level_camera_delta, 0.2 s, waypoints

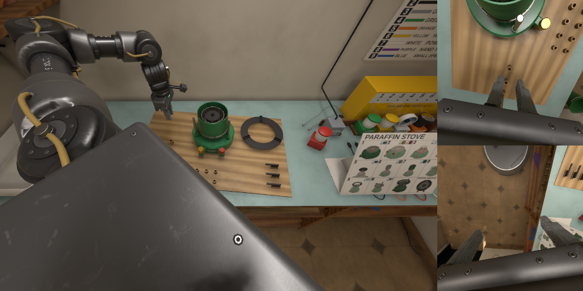R 423 334 -25, 0 100 0, -31 0 95, 110. L -217 552 543, 1 100 0, -8 0 -100, 24. Base. Head 43 56. Camera 778, 0 83 56, 100 0 0

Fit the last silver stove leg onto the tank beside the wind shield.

R500500500501498501500 L390518506500491501503 B500500500 E499500
